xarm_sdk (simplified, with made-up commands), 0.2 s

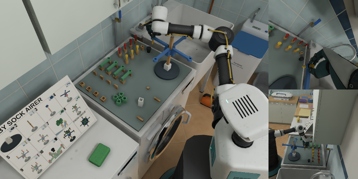R 406 -677 1075, -21 -11 -97, 58 -82 -4, 9, tips 15 33 124, 24 55 125, 6 58 125, -10 43 56, -22 41 51. Base. Camera 353 383 1901, 9 -61 -79, -99 -15 0
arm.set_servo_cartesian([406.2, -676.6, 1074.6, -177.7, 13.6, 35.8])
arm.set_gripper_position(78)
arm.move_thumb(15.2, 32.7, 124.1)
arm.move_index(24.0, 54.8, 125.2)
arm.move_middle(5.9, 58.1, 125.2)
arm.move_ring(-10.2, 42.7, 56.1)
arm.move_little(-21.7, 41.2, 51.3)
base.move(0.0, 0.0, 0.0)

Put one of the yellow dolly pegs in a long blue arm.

arm.set_servo_cartesian([406.4, -677.1, 1075.6, -177.7, 13.6, 35.9])
arm.set_gripper_position(60)
arm.move_thumb(15.2, 31.7, 124.1)
arm.move_index(23.7, 53.8, 124.9)
arm.move_middle(6.0, 57.1, 125.2)
arm.move_ring(-10.3, 43.0, 55.7)
arm.move_little(-21.4, 41.2, 51.4)
base.move(0.0, 0.2, 0.0)
